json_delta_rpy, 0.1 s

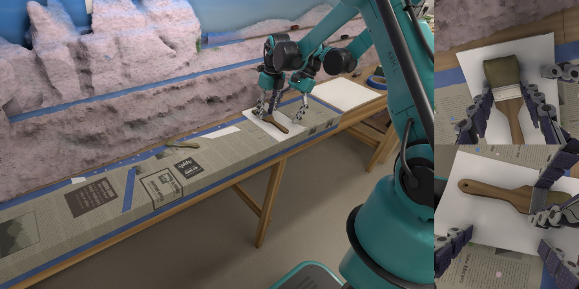R 572 -130 12, 0 42 -91, 100 0 0, 100. L 610 -63 25, 0 0 -100, 0 -100 0, 44. Camera 16 598 558, 62 -46 -63, -57 -82 4

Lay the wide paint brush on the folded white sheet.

{"right": {"grip": 0.86}, "left": {"grip": 0.30}}
